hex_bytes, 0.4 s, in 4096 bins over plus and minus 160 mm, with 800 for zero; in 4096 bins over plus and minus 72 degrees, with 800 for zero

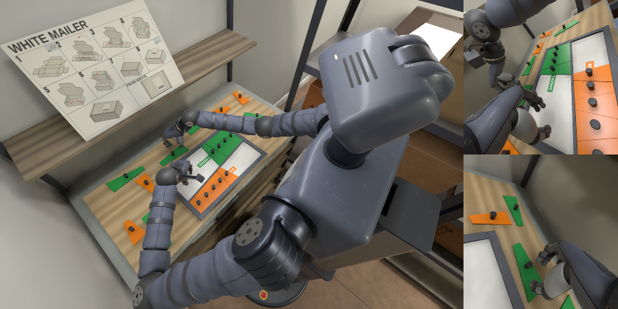R -262 807 596, 1 100 0, -99 1 15, 36, tips 15 21 124, 24 72 125, 6 73 125, -10 40 66, -21 39 60. L -179 791 416, 0 100 1, -5 1 -100, 35, tips 15 -22 124, 24 -72 126, 6 -72 126, -9 -40 66, -21 -39 60. Base. Camera 889, 1 83 56, 100 -1 0

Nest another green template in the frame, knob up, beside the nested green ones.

8748BF9278057F47EA9EA8008008008008008008008008008008008008008008007AF8997F97F67F97A4A17800800800800800800800800800800800800800800800800800800
